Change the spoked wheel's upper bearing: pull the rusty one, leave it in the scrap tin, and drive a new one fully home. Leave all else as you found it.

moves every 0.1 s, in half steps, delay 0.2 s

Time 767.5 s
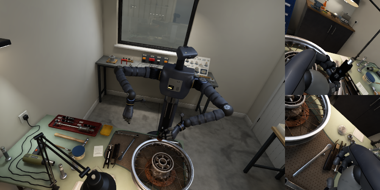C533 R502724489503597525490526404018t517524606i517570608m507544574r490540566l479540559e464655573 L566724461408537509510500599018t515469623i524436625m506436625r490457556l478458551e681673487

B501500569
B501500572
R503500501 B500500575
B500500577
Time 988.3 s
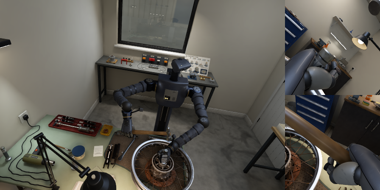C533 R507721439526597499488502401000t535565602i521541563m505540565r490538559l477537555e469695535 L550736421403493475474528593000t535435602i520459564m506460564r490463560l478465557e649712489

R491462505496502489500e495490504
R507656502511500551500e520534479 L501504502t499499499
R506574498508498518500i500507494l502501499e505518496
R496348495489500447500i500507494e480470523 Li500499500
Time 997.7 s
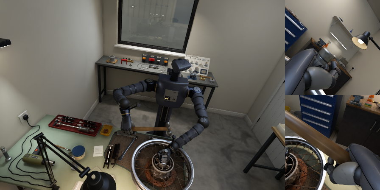C533 R508708439542591497489501401000t535564602i520541565m505540565r490537559l477537554e468691537 L550736420403494475475527593000t535435602i521459563m506460564r490463560l478465557e648712489

R508650493511502545500
R513724494517500570500l502502499 Lt499498499
R504548499504498511500i500506493r500507493e503506495 Li501500500
R492338501488498445500e477464527 Le494504500
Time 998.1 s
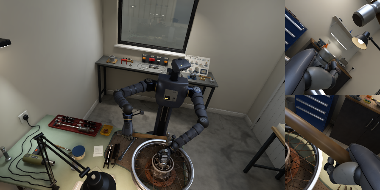C533 R508729439520598502488505401000t535564602i520541565m505540565r490537559l477537554e469694536 L550736420403493475475528593000t535435601i520458564m506460564r490463560l478465557e648712489

R491440503494500483500e491488511
R508646497509500547500e522532476
R508594497508498525500i500507494e506520494
R496358495488500451500e480474523 Lt499499500
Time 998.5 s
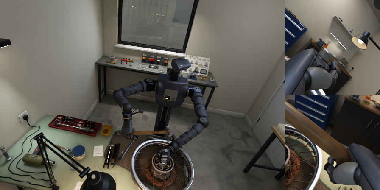C533 R507725439524597500488503401000t535564602i520540563m505540565r490539560l477538554e469693536 L550736420403493475474528593000t534434601i521458564m506460564r490463560l478465557e648712489

R489404504492500471500l501502500e486478515
R503622501509500539500e518524479
R508626497511498534500m500508495e512524485 Li500501500r499494490
R500400494492500463500r500505492e484480520
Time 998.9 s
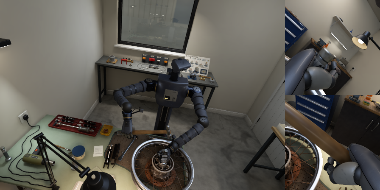C533 R507722439526597499488502401000t535564602i520540563m505540565r490539560l477538555e468693536 L550736420403494475474528593000t534435602i521458564m506460564r490463560l478465557e648712489

R489376504491500461500l502501500
R499576503504500526500i500506492
R506648498512500542500i500507495l502501500
R503454495497500478500e489488512 Lt499498498
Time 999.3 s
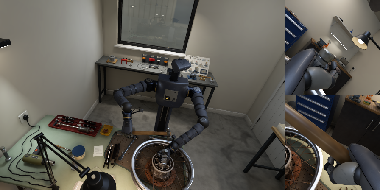C533 R507719439528596499488502401000t535564602i520540562m506540563r490538558l477538555e468692536 L550736420403494475474528593000t534435602i521458564m506460564r490463560l478465557e648712489

R492352501490500451500
R497528503501500510500
R506660498512498549500l501501499
R504506494503498495500m499508496e497502505
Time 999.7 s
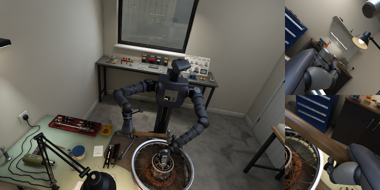C533 R507717438531595498488502401000t535565602i520540563m506540564r490538558l477537555e468692536 L550736420403494475474528593000t534435602i521458564m506460564r490463560l478465557e648712489

R493340498488500445500e478468528 Lt500498499
R493482504496502495500r500505494e496494506 Li500500499
R507660502511498551500e520530477
R507554496506498511500e503512497
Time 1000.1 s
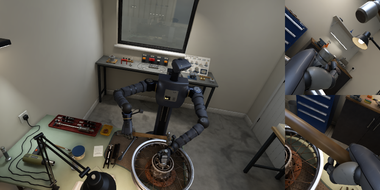C533 R507716438532595498488502401000t535565602i520541564m505540564r490538558l477537555e468693536 L550736420403494475474527593000t534435602i521458564m506460564r490463560l478465557e648711489

R496340495488500445500i501507495e479474526
R491438503496500480500e491488511
R504648501509498547500e520526477 Lt499500500i499500500
R507596496508498525500
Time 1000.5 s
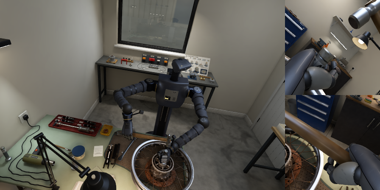C533 R508716438533594498488502401000t535565602i521541564m505540564r490537559l477537554e468693536 L550736420403494475474527593000t535434601i521458563m506460564r490463560l478465557e648711489

R497360492490502451500
R491404505492502471500
R503622503507500540500i500506493m500508495e515522482 Lr498494490
R506630498511496534500i500507494l502502499 Lt500499500i501500500
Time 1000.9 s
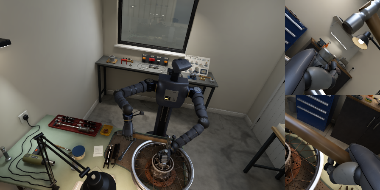C533 R508716437532595498487502401000t535564602i521541565m505540565r490537559l477537554e469693535 L550736419403494475474527593000t534435602i520458563m506460564r490463560l478465557e648711489

R497400492494498462500i500507494
R487306504485500435500 Ll499495490
R490374508488500458500i500506492 Lt500499499
hold
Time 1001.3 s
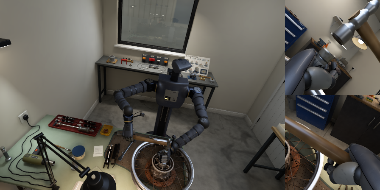C533 R508717438533594499488503401000t535564602i521541566m505540566r490537558l477537554e469694535 L550736419403494475474527593000t534435603i521458564m506460564r490463560l478465557e648712489

R504508492501500496500r500506494
Lt500499499
Ri500506492m499508494
L502508499499500504500t500501502i500502504m500500501r500499499l501499499
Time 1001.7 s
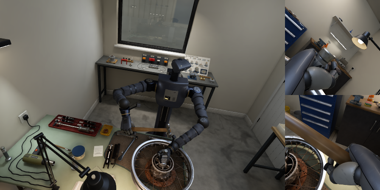C533 R508708438542591497489502401000t535564602i521541566m506540565r490537558l477537554e468692537 L550736420403493475475527593000t535435602i521458564m506460564r490463560l478465557e648712489

Lt499512511i499506524m500501512r500502503
Rm500508494 Lt496533522i500489551m499489540r500501527l502503510
Ri499506492r499507494 Lt490558521i502452558m499459557r497473556l499490538
Lt485554512i503437539m498436547r495443558l494458550
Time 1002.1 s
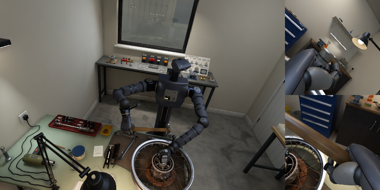C533 R508708438542591497489502401000t535564602i521541566m505540565r491537558l477537554e468691537 L550736420403493475474528593000t535443609i520464577m506462571r490464562l479465559e648712489

Lt488538502i500450511m499444522r498431534l491431533
Ri500506491 Lt489524496i499476498r500453507l496443509
Lt493514496i499490498m500488499
Li500494498r500493498l500489495
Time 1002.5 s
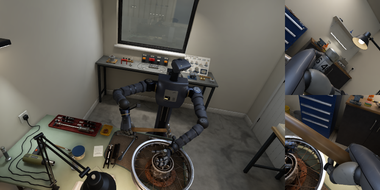C533 R508708438542591497489502401000t534564602i520541566m505539565r490537559l477537554e468691537 L550737419403492475474527593084t521501626i522403626m504401626r487406624l473415609e648713489

Lt498504499
Ri500506490r499507494
Lr500499500l500498499
hold
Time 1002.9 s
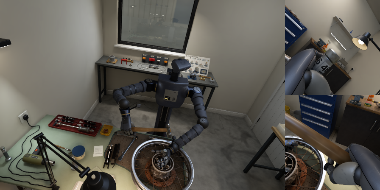C533 R508708438542591497489502401000t535564602i520541566m505539565r490537558l477537554e468691537 L550737419403492475474527593096t515512623i521398625m504394625r487394622l472397603e648713489

Rr500507495 L503498501t500494501i500503500m500506500r500506500l500504502
Rm500508494 L505492503t500488501i500509500m500512500r500512500l501509504
L509482503t500488501m500512500r500512500
Rl501503500 L519472506t500494500i500505498m500505500r500505500l500505502
